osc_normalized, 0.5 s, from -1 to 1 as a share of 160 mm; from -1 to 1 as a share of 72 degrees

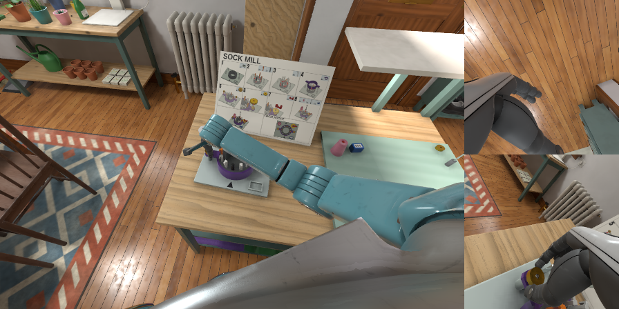R 553 -102 855, -1 1 -100, 100 -6 -1, 18, tips 14 23 125, 18 67 126, 6 45 69. L -259 381 640, -95 20 -25, -27 -9 96, 96, tips 15 12 123, 21 -106 124, 4 -106 125. Base. Head -21 54. Camera 113 -26 1427, 55 -21 -81, -36 -93 0

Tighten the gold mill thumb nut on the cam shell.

[0.000, 0.000, 0.000, 0.000, 0.000, 0.000, 1.00, -0.018, 0.089, -0.005, 0.029, -0.087, -0.015, 0.000, 0.000, 0.000, 0.000, 0.000, 0.000, 0.000, 0.000, 0.000, -1.00, 0.000, 0.000, 0.000, 0.000, 0.000, 0.000, 0.000, 0.000, 0.000, 0.000, 0.000, 0.000, 0.000, 0.000]
